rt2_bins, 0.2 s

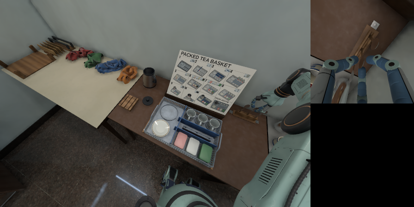R 634 -175 119, -2 -1 -100, 100 2 -2, 20, tips 0 -18 147, 15 9 147, -16 9 146. Base. Head 28 58. Camera 34 243 698, 47 25 -85, 48 -88 0

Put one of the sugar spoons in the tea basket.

0 128 128 128 128 128 128 219 128 128 128 128 128 128 128 128 128 128 128 128 128 128
